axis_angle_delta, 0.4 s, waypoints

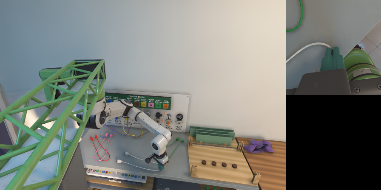R 440 -364 34, 11 -12 -99, -79 -61 -1, 3. Base. Camera -387 -212 930, 91 -4 -42, -4 -100 0

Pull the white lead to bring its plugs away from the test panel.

position: -0.5 -0.6 -1.1; rotation: 0.17 -0.98 0.11 1.8; gripper: 0.0
base: 0.0 0.0 0.0
